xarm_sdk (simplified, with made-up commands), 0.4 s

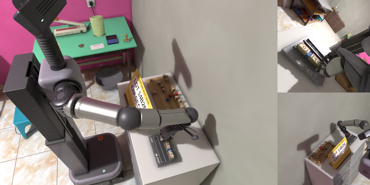R 476 -309 47, 0 0 -100, -100 0 0, 11, tips 12 23 104, 12 56 105, 6 37 59, -8 34 53. Base. Camera 264 -672 899, 14 63 -76, 97 -23 -2
arm.set_servo_cartesian([475.7, -309.0, 47.1, 179.9, 0.1, -89.9])
arm.set_gripper_position(119)
arm.move_thumb(12.3, 22.5, 104.0)
arm.move_index(12.4, 56.3, 105.1)
arm.move_middle(5.8, 36.6, 59.3)
arm.move_ring(-8.2, 34.4, 52.8)
base.move(0.0, 0.0, 0.0)

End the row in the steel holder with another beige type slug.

arm.set_servo_cartesian([493.1, -252.3, 70.4, 181.5, -2.9, -75.5])
arm.set_gripper_position(131)
arm.move_thumb(12.3, 22.0, 104.1)
arm.move_index(12.5, 57.0, 105.1)
arm.move_middle(5.4, 36.4, 62.2)
arm.move_ring(-8.2, 33.7, 54.8)
base.move(-0.2, 0.0, 0.0)
